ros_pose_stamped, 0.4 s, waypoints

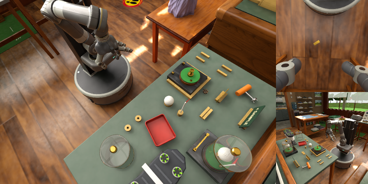R 446 -98 839, -5 1 -100, 10 100 0, 70, tips 0 -48 176, 30 124 157, 0 45 178, -30 124 157. Base. Camera 980 -382 1501, -37 31 -88, 74 66 -8
pose: {position: {x: 0.4461, y: -0.0984, z: 0.8387}, orientation: {x: -0.049, y: -0.998, z: -0.002, w: 0.027}}
gripper: {position: 0.0702}
thumb: {thumb_x: 0.0000, thumb_y: -0.0482, thumb_z: 0.1761}
index: {index_x: 0.0303, index_y: 0.1244, index_z: 0.1569}
middle: {middle_x: 0.0000, middle_y: 0.0453, middle_z: 0.1780}
ring: {ring_x: -0.0303, ring_y: 0.1245, ring_z: 0.1569}
base: {forward: 0.0000, left: 0.0000, turn_left: 0.000}

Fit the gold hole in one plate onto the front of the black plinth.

pose: {position: {x: 0.4464, y: -0.0985, z: 0.7388}, orientation: {x: -0.049, y: -0.998, z: -0.002, w: 0.027}}
gripper: {position: 0.0703}
thumb: {thumb_x: 0.0000, thumb_y: -0.0478, thumb_z: 0.1761}
index: {index_x: 0.0303, index_y: 0.1242, index_z: 0.1571}
middle: {middle_x: 0.0000, middle_y: 0.0457, middle_z: 0.1780}
ring: {ring_x: -0.0303, ring_y: 0.1244, ring_z: 0.1566}
base: {forward: -0.0002, left: 0.0000, turn_left: 0.000}
